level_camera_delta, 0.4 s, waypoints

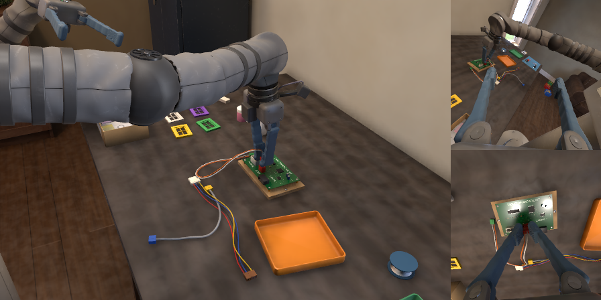R 90 541 788, 6 100 3, 42 0 -91, 11. L -296 290 901, 67 19 -72, -64 -33 -69, 124. Camera 598, 0 55 83, 100 0 0

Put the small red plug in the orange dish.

R500464500500500500489 L500500500
